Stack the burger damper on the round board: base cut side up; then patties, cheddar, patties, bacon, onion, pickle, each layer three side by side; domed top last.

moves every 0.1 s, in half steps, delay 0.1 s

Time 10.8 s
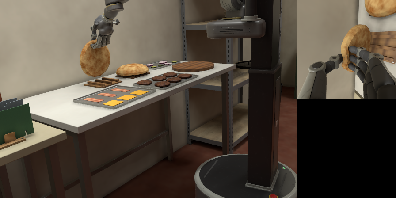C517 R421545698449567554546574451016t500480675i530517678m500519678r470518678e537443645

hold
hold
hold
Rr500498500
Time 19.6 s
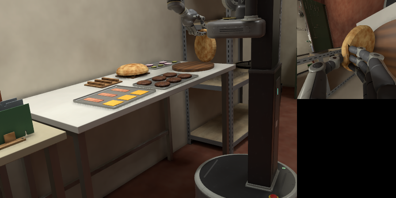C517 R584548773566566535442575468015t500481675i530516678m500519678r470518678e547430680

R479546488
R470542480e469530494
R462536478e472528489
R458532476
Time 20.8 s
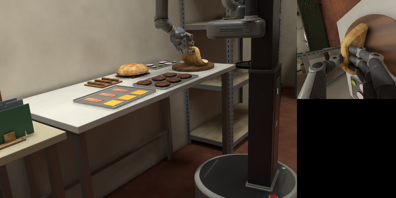C517 R562574761565567536441574467013t500481675i530515677m500518678r470517678e530448678

R470544483497500505500
R472546484496500507500
R477544487495500509500
R481544489494500510500
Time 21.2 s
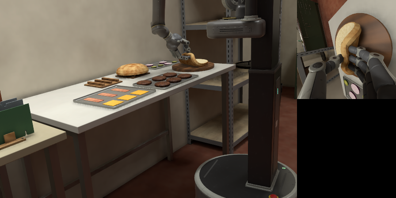C517 R555584757562570534438571466013t500481675i530515677m500517678r470517678e527453679

R486540492493500512500
R488536493493500512500
R490528497493500512500
R495522497494500515500
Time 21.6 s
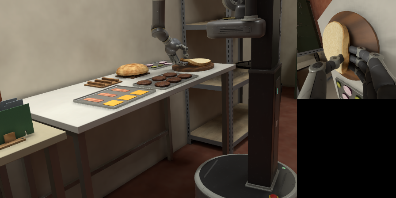C517 R551592755556577531433564463012t500482674i530515677m500518678r470517678e526455683

R502512501492500518500t500499501i500501500m500499500r500501500
R509504505487500523500t500495501i500505500m500503500r500504500
R512500507485500526500t500493502i500508501m500506501r500506501
R512500507486500524500t500493502
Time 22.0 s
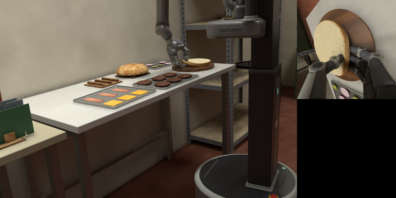C517 R551595755545586525425551459015t500480674i530518677m500518678r470518677e531450690

R509502505487500523500t500491502i500507501m500508501r500508501
R505504503487500523500t500491501i500506500m500507500r500507500
R502502501490500517500t500488501i500509500m500510500r500510500
R498502499494500510500i500508501m500509501r500509501
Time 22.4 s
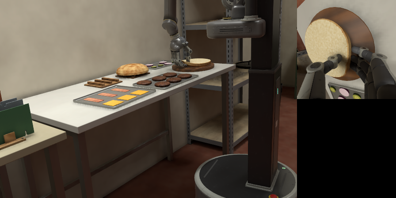C517 R552595756529594517417534455027t500474675i530524677m500524678r470524678e543441702

R495502497496500507500t500488501i500510501m500511501r500511501
R495504497494500506500t500488501i500511501m500512501r500512501
R497504498494500506500t500489500i500511500m500512500r500511500
R497504498497500505500t500490500i500513501m500513501r500513501
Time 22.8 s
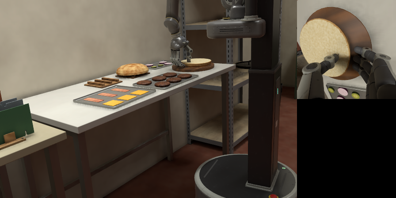C517 R551594755524596513416528454046t500463676i530532678m500532677r470532677e548438707

R495506497497500505500t500492500m500511501
R496506495t500492500i500511501m500511501r500511501
R496506495498500503500i500510501m500510501r500510501
R496506495498500503500t500493500i500511501m500511501r500511501
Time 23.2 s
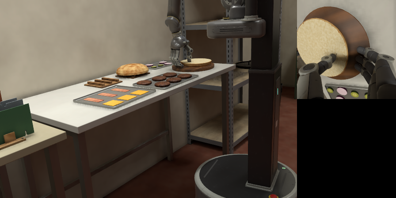C517 R550594755520597512415523454061t500456676i530539677m500540677r470540677e551437709

R495508497t500495500i500510501
R495508497497500501500t500494500i500511500m500510500r500510500
R493508496497500501500
R496508495499500502500t500497501i500508501m500507501
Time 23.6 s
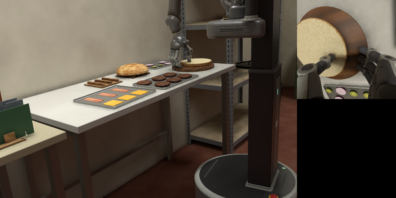C517 R549594754518598510414520453072t500451675i530546677m500546677r470546677e553436711

Rt500499500i500505501r500505501
Rt500501500i500504501m500503501r500503501
Ri500503501m500502501r500501501
Rt500502500i500502501m500501501r500500501
Rt500502500i500501501m500501501r500499501
Rt500503500i500501501m500500501r500499501
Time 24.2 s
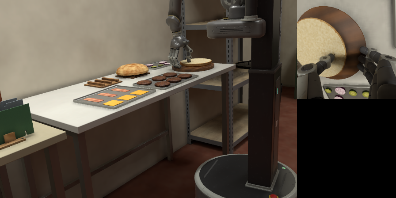C517 R548594754516598509414518453072t500452676i530546678m500547678r470548678e555435712

Ri500501501m500500501r500498501
Rt500503501i500500501m500500501r500498501
Rm500499500r500497500
R501506498497498501500t500503500i500500501m500499500r500497500
R501504498492498509500i500500501r500496500
R498500496491500511500i500500501m500499500
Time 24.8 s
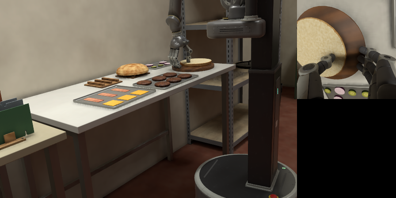C517 R548594753515599508414517453068t500454676i530545679m500545678r470545679e556435713

R491498492i500499500m500498500r500499500
R484500488499500502500t500502500i500498499
R482502487
R485502489t500503500
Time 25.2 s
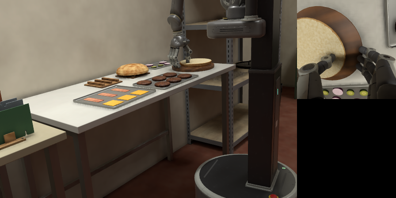C517 R546594752510599505413511452066t500454676i530544679m500544679r470543679e560434716

R485502489
R486502492
R491502495
Rt500504499
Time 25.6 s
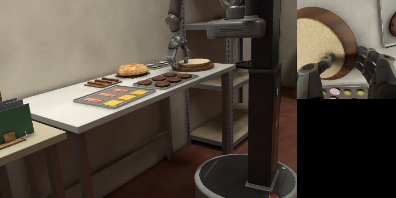C517 R543594750510599505413511452066t500454676i530543678m500543679r470543679e558434715

hold
Rt500504499
R500492500
R500478500t500504500
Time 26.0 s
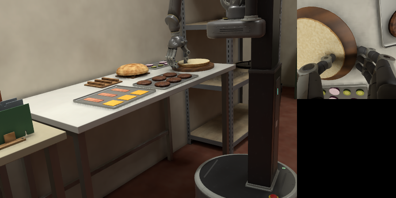C517 R543594750510599505413511452065t500455676i530543678m500543679r470543679e558434715

R500456500
R500436500t500501500e533458466
R502432501t500498500e533458463
R501446498t500497500
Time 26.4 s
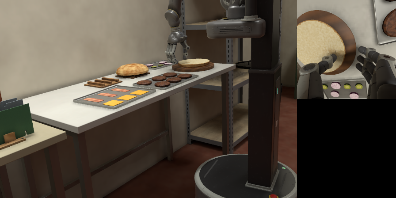C517 R543585750509599505413510452062t500458676i530543678m500543679r470543679e563428710

R500466500
R501486503
hold
hold
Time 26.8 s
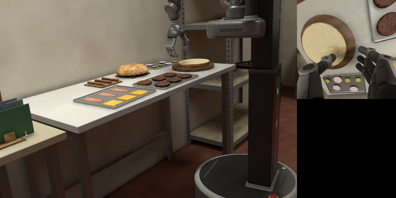C517 R543576750509599505413510452064t500456676i530543678m500543679r470543679e568423706

hold
Rt500497501i500504501m500502500r500504500
Rt500487504i500519501m500512502r500525502
Rt500469504i500554495m500530503r500546498
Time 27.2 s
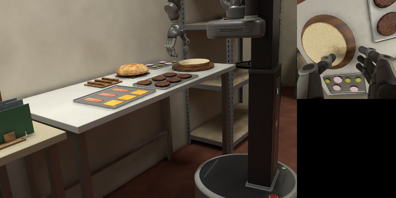C517 R543576750510599505413511452067t500454676i530546679m500544679r470546679e567423706

Rt500461501i500560489m500535501r500562486
Rt500465497i500556478m500533497r500548484
Rt500481497i500528485r500528486
Rt500492497i500514490r500516489
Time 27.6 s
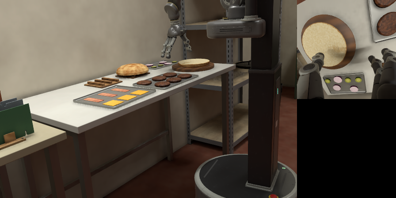C517 R543576750510599505413511452148t500414678i530614665m500585680r470612667e567423706

Rt500495498i500507494r500509492
Rt500496498r500510491
R498496496500504500500t500506499m500492500r500506494
R494486490500514500500t500511500m500489500
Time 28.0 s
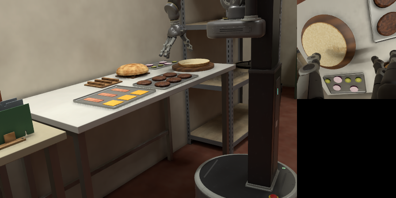C517 R543576750510599505413511452152t500408676i530624658m500589678r470620661e567423706

R490486478499530502500t500511499m500490499r500504496
R484496463498546503500t500509499m500490499
R479504456498558503500t500507499m500489499
R477506452501564503500t500507500m500488500
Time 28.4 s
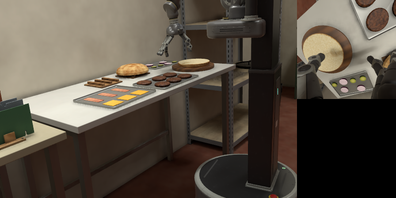C517 R540575744509600501403509478128t500422676i530624657m500574678r470620661e567422702

R478506450501566503500t500507500m500488500
R478506450500568504500t500507500m500487500
R478504450500568504500t500508500m500495500
R479504451501566503500t500508500m500495500
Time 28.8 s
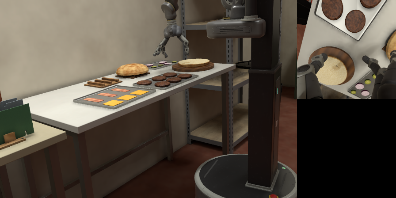C517 R535576733506600498405506530105t500430676i530624657m500559678r470620661e563422696

R478506450501566503500t500509500m500496500
R476506449502566504500t500509500
R478506450502566504500t500501500m500495500
R478506450502566504500t500508500i500495504m500482499r500502498
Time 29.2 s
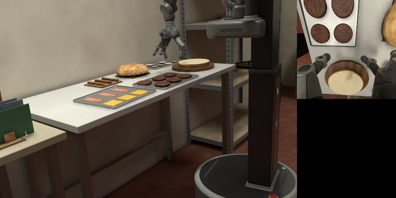C517 R530577721502600497432503573092t500439676i530624657m500555678r470620661e559421688

R479508451503564502500t500503499i500501500m500501500r500505495
R479512451502564501500t500504499
R482518460502552501500t500501500r500505496
R487526474502536501500
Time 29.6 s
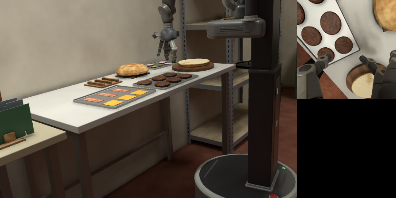C517 R525580711500600499475501597086t500443676i530625657m500553678r470619662e555422678

R494522487502520501500m500501500r500505496
R499510495500508500500
Rr500502498
hold
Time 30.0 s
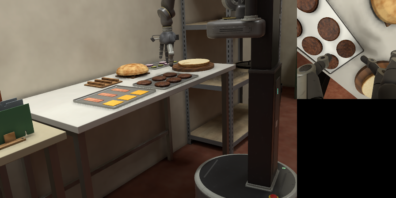C517 R524583708500600500489500599088t500443676i530625657m500554678r470624658e551425675

hold
hold
R497514501e488512500
R497530501
R496548500
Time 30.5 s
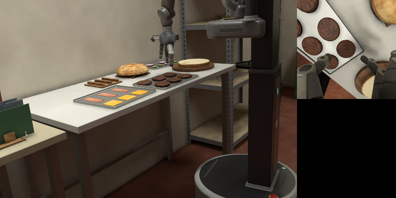C517 R524584708500600500488500599088t500443676i530625657m500554678r470625657e550426675

R496558500
R499552502
R500540500
R500528500
